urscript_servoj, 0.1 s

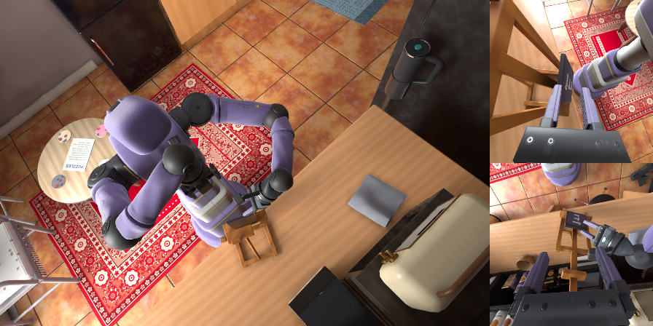R joints 121 7 -67 88 -61 113 -84, 286 35 421, 0 1 -100, 5 100 1, 68. L joints 64 51 -58 103 114 -82 113, 341 81 215, -26 -66 -71, -92 39 -2, 28. Torso joints 457. Camera 599 42 1122, -38 14 -92, 65 74 -15
servoj([2.1183, 0.1177, -1.1761, 1.5379, -1.0693, 1.9740, -1.4652]) # right
rq_move(0) # right
servoj([1.1124, 0.8893, -1.0156, 1.7999, 1.9937, -1.4298, 1.9728]) # left
rq_move(152) # left
set_torso([0.457])

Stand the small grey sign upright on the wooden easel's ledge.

servoj([2.1184, 0.1171, -1.1758, 1.5385, -1.0675, 1.9744, -1.4637]) # right
servoj([1.0999, 1.0430, -0.9546, 1.9064, 2.0882, -1.4727, 1.9629]) # left
